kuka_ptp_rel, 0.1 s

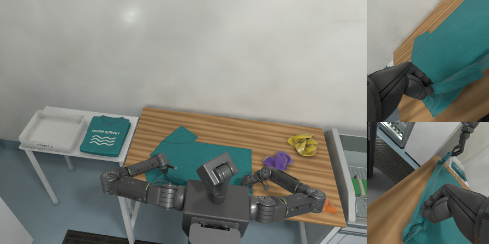R joints 58 66 -85 108 102 -48 -61, 400 -220 85, 0 0 -100, 1 100 0, 0, tips 13 30 104, 19 41 105, 7 41 105, -11 38 102, -24 40 92. L joints 37 75 -58 130 47 -68 58, 404 261 148, -19 0 -98, -98 0 19, 0, tips 13 -32 104, 18 -43 106, 3 -41 105, -10 -39 102, -24 -40 92. Torso joints 790. Base. Camera -613 76 1651, 69 6 -72, 13 -99 3

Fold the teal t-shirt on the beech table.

R: PTP_REL {A1 0.11, A2 -0.69, A3 0.28, A4 -1.28, A5 0.53, A6 -0.49, A7 -0.65}
L: PTP_REL {A1 0.89, A2 -1.82, A3 0.16, A4 -2.27, A5 0.68, A6 -0.94, A7 -1.18}
L: GRIP(0.1)
